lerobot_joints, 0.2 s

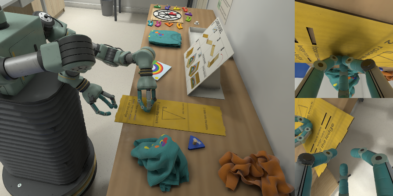R joints 111 -8 -129 133 -164 100 120, 423 13 4, 71 3 -71, -71 -3 -71, 32, tips 0 -24 147, 21 12 147, -21 12 147. L joints 55 20 -39 88 -144 103 61, 591 36 17, 20 -59 -78, 71 64 -30, 0, tips 0 3 145, 3 -7 147, -7 -4 148. Torso joints 219. Base. Camera 654 -645 693, -8 74 -67, 98 16 7
{"right_j1.pos": 110.6, "right_j2.pos": -8.1, "right_j3.pos": -129.5, "right_j4.pos": 133.3, "right_j5.pos": -164.3, "right_j6.pos": 99.8, "right_j7.pos": 120.1, "right_grip.pos": 22, "right_thumb_x.pos": 0.0, "right_thumb_y.pos": -24.0, "right_thumb_z.pos": 146.5, "right_index_x.pos": 20.8, "right_index_y.pos": 12.1, "right_index_z.pos": 146.9, "right_middle_x.pos": -20.8, "right_middle_y.pos": 11.6, "right_middle_z.pos": 146.9, "left_j1.pos": 54.8, "left_j2.pos": 19.9, "left_j3.pos": -38.6, "left_j4.pos": 88.4, "left_j5.pos": -144.4, "left_j6.pos": 103.4, "left_j7.pos": 61.2, "left_grip.pos": 0, "left_thumb_x.pos": 0.0, "left_thumb_y.pos": 2.6, "left_thumb_z.pos": 144.7, "left_index_x.pos": 3.3, "left_index_y.pos": -6.7, "left_index_z.pos": 146.8, "left_middle_x.pos": -6.7, "left_middle_y.pos": -4.3, "left_middle_z.pos": 147.7, "t1.pos": 219.4, "forward.pos": 0.0, "left.pos": 0.0, "turn_left.pos": 0.0}

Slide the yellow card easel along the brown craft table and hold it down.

{"right_j1.pos": 110.8, "right_j2.pos": -8.2, "right_j3.pos": -129.4, "right_j4.pos": 133.3, "right_j5.pos": -164.2, "right_j6.pos": 99.9, "right_j7.pos": 120.1, "right_grip.pos": 23, "right_thumb_x.pos": 0.0, "right_thumb_y.pos": -24.3, "right_thumb_z.pos": 146.9, "right_index_x.pos": 20.4, "right_index_y.pos": 11.6, "right_index_z.pos": 147.0, "right_middle_x.pos": -21.2, "right_middle_y.pos": 11.7, "right_middle_z.pos": 147.0, "left_j1.pos": 56.4, "left_j2.pos": 19.0, "left_j3.pos": -39.1, "left_j4.pos": 84.6, "left_j5.pos": -143.8, "left_j6.pos": 103.2, "left_j7.pos": 59.6, "left_grip.pos": 24, "left_thumb_x.pos": 0.0, "left_thumb_y.pos": -17.3, "left_thumb_z.pos": 131.2, "left_index_x.pos": -24.6, "left_index_y.pos": 14.3, "left_index_z.pos": 120.8, "left_middle_x.pos": 24.4, "left_middle_y.pos": 14.5, "left_middle_z.pos": 120.5, "t1.pos": 219.4, "forward.pos": 0.2, "left.pos": 0.0, "turn_left.pos": 0.0}
